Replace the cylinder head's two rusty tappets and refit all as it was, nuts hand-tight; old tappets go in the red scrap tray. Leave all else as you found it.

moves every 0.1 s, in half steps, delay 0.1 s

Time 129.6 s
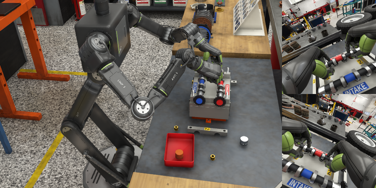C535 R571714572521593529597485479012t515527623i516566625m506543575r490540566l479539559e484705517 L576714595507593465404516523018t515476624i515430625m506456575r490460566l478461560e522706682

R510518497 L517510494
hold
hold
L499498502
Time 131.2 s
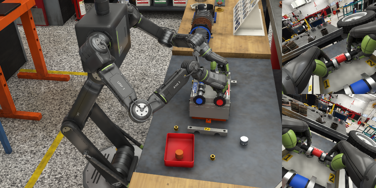C535 R574726571522593529596483479003t515535623i516563624m506544572r490540563l479539557e481710519 L580725595509594466404517523004t515466623i516438624m506456572r490460563l479461557e519709683

Rt508546468m500500497l501500498 L500492500t508453468m500500497r500500497l500500498
R505478498t507543471i513447462m500500497r500500497l500500498e510488495 L502482501t508455469i512551464m500500497r500500497l500500498
R505462498i513446461m500500497l500500498e516482493 L503466499
R496442499e516480491 L496448500m500500497r500499497l500499498
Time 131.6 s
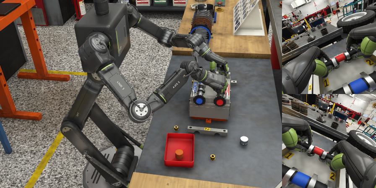C535 R573726572521594528597484480000t516540621i515565624m506544568r490540560l479539554e482709518 L580724595509594466404518523002t515462622i515435624m507456568r490460560l479461554e520708683

R482428502501500498500t507541472m500500497r500501497l500501498e514478491 L478440507499500502500t508458472i513554463m500500497l500499498
R451426511500500500500t506538473i514444459m500500497l500501498e504484489 L449438515t508460473i513555462m500500497
R423434517e494492487 L423444521499500502500
R406448521499502502500t506537474m500501498r499501499l500501499e488500487 L405458523500500504500i513557461m500499498r499499499l500499499
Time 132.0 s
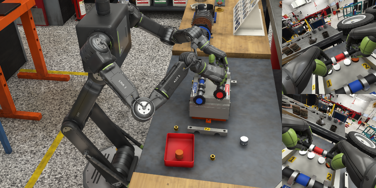C535 R567714573521594528597485480000t516543620i515569624m506544564r490541557l479541552e482706516 L574713596508593465404517523000t515459621i515431624m507456564r490459557l479460552e521706685

R401464522500502504500e489502489 L401470524502500507500
R401476522500500506500e488506493 L403482524501500509500
R401488524499500508500t506536475r500502499e488512498 L402494526501500509500r500498499
R403504522499500508500e481516499 L404512525501500509500
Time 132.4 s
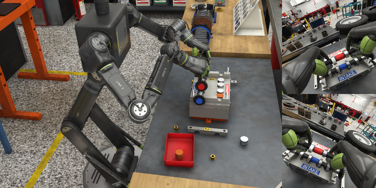C535 R546708578517594528597488479000t516544620i515569624m506545563r490541556l478541551e479707514 L553708601505594465404513523001t516459621i515431624m507455563r490459556l478459551e518708689

R406526521499500508500e470522499 L407532524500500511500
R423550517499502508500e457532494 L422556519500500511500t506462474
R439572513499502508500e446534494 L440578515501502509500
R460588508500500506500e437532491 L460594510501502509500
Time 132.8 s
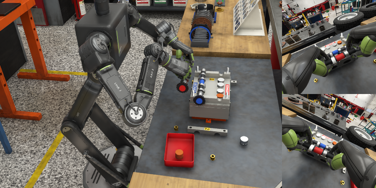C535 R528717582512595527598494479000t516544620i515569624m506545563r490543556l478541551e471714514 L535717605499594465403507523001t516459621i515431624m507455563r490457556l478459551e508714695

R477594504499500504500e435526490 L478600507499500508500
R491596501499500504500e443520493 L490602503
R496598500e448516495 L495604502500500504500
R498584499499500502500t505535476i514442459e460512497 L499588502
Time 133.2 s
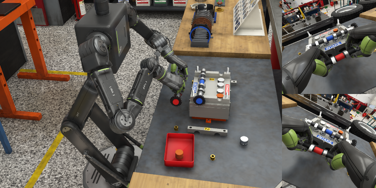C535 R524738583507596527598499479000t516544620i515569624m506545563r490543556l478541551e458718512 L530739606495593464403503523001t515459621i515431624m507455563r490457556l478459551e496719702

R498564499e470510499 L499568502
R501540498e481506499 L499546502
R498530499t504530482i512447468e487504499 L499530502t505467480i511552470
R500514500t501514494i504474492 L500514500t502485493i504525492
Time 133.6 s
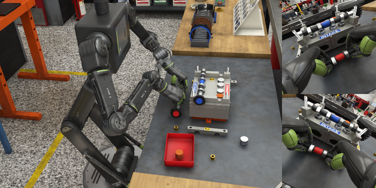C535 R524751583506596527598500479000t515544620i515569624m506545563r490543556l478541551e454720512 L530752606494593465403502523001t515459621i515431624m507455563r490457556l478459551e492720704

Rt500499500i500501500 Lt500501500i500499500
Rt500499499i500504500 Lt500501499i500496500
Rt501499499i500507500 Lt500500499i499494500
R498498499 Li500497500
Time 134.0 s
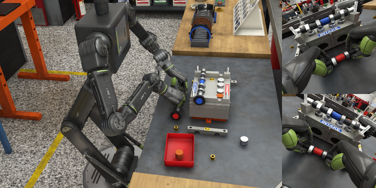C535 R524753583507596527598499479004t515540621i514572624m506545563r490543556l478541551e453720512 L530753606494593465403502523006t515462621i515429624m507455563r490457556l478459551e492720704

hold
L500500500t500503500m500500501r500501501l500500501
Lt500511502i500501501m500501505r500502504l500500503
Li500502501
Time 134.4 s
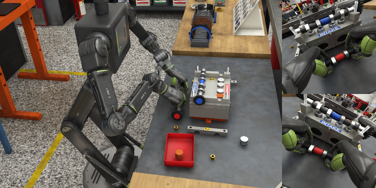C535 R524753583507596527598499479006t516539621i515575624m506545563r490543556l478541551e453720512 L531754606494593465403502523008t515464621i515427624m507455563r490458556l478459552e492720703

R496500500 L497498501t500509502i500504501m500501507r500501503l500500503
Lt500505501i500503500m500500506r500500502l501502504
Lt500503501i500502500r500500502
Lr500500502l501501503
